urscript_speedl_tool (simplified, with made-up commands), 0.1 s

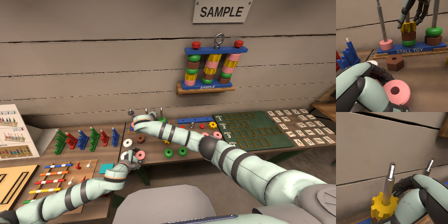R -118 526 431, -41 82 40, 69 0 72, 62, tips 13 2 105, 18 77 106, 4 76 106. L -149 614 237, 50 82 29, 51 0 -86, 45, tips 12 -9 104, 17 -67 105, 3 -68 105. Base. Head -6 46. Camera 633, 0 74 67, 100 0 0

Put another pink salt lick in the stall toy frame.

right: speedl(in_tool([-0.039, -0.027, -0.090, 0.06, -0.01, -0.07]), a=5)
right: rq_move(59)
right: set_thumb([0.000, 0.000, 0.000])
right: set_index([0.000, 0.000, 0.000])
right: set_middle([0.000, 0.000, 0.000])
left: speedl(in_tool([0.000, 0.000, 0.000, 0.00, 0.00, 0.00]), a=5)
left: rq_move(161)
left: set_thumb([0.000, 0.000, 0.000])
left: set_index([0.000, 0.000, 0.000])
left: set_middle([0.000, 0.000, 0.000])
set_base([0.000, 0.000, 0.00])
set_head([0.00, 0.00])
